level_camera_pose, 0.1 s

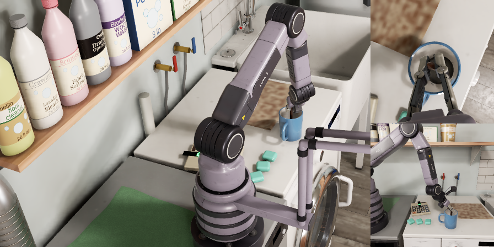R 236 1072 1527, -6 76 64, 99 0 10, 7. Camera 1182, -6 58 81, 99 11 0
R559768632494576564599500510007

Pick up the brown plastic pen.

R559765632494576565599500510000
